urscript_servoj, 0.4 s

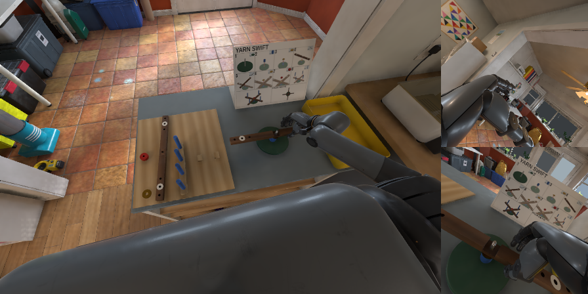R joints -25 64 -9 113 40 -31 33, 453 -415 83, 6 15 -99, 100 -5 6, 42, tips 17 18 124, 26 76 124, 6 76 125, -15 76 121. L joints -14 61 69 133 -138 64 -71, 437 460 693, 99 -13 1, -13 -96 -24, 96, tips 17 13 122, 29 -106 123, 6 -107 125, -18 -107 121. Torso joints 761. Base. Head -13 62. Camera 113 -15 698, 46 -11 -88, -23 -97 0
servoj([-0.4286, 1.1119, -0.1513, 1.9778, 0.7048, -0.5446, 0.5796]) # right
rq_move(144) # right
set_thumb([0.017, 0.018, 0.124]) # right
set_index([0.026, 0.076, 0.124]) # right
set_middle([0.006, 0.076, 0.125]) # right
set_ring([-0.015, 0.076, 0.121]) # right
servoj([-0.2493, 1.0630, 1.2015, 2.3276, -2.4087, 1.1182, -1.2356]) # left
rq_move(0) # left
set_thumb([0.017, 0.013, 0.122]) # left
set_index([0.029, -0.106, 0.123]) # left
set_middle([0.006, -0.107, 0.125]) # left
set_ring([-0.018, -0.107, 0.121]) # left
set_torso([0.761])
set_base([0.000, 0.000, 0.0000])
set_head([-0.2342, 1.0746])

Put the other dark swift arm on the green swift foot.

servoj([-0.4804, 1.1920, -0.0539, 2.1111, 0.7532, -0.6173, 0.6241]) # right
rq_move(137) # right
set_thumb([0.017, 0.016, 0.124]) # right
set_index([0.026, 0.077, 0.124]) # right
set_middle([0.006, 0.078, 0.125]) # right
set_ring([-0.015, 0.078, 0.121]) # right
servoj([-0.2491, 1.0636, 1.2001, 2.3266, -2.4095, 1.1175, -1.2353]) # left
set_base([0.000, 0.000, -0.0003])
